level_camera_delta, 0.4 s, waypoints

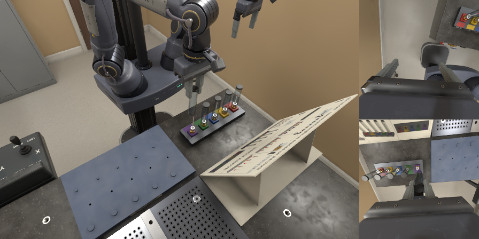R 40 422 464, -1 100 0, -82 -1 -58, 25. L 265 426 848, 0 100 0, -74 0 -67, 110. Base. Camera 664, 0 77 64, 100 0 0

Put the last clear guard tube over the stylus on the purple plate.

R507509506501500499475 L500500500500500500500 B500500500
